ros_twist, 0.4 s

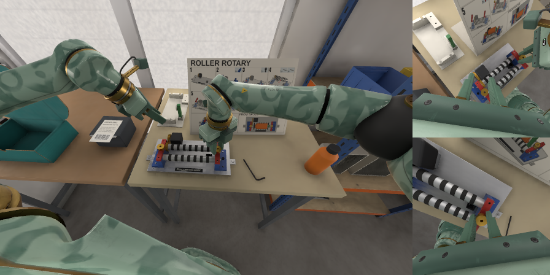R 446 96 82, 0 -2 -100, 84 -54 1, 22. L 431 291 179, 41 -29 -87, -56 -83 1, 32. Base. Head 20 49. Camera 152 27 488, 61 23 -76, 35 -94 0

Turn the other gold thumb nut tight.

right_twist: {linear: {x: 0.004, y: -0.010, z: 0.000}, angular: {x: 0.03, y: -0.03, z: -2.14}}
right_gripper: {position: 0.000}
left_twist: {linear: {x: 0.000, y: 0.000, z: 0.000}, angular: {x: 0.00, y: 0.00, z: 0.00}}
left_gripper: {position: 0.032}
cmd_vel: {linear: {x: 0.000, y: 0.000}, angular: {z: 0.000}}
head: {pan: 0.00, tilt: 0.00}
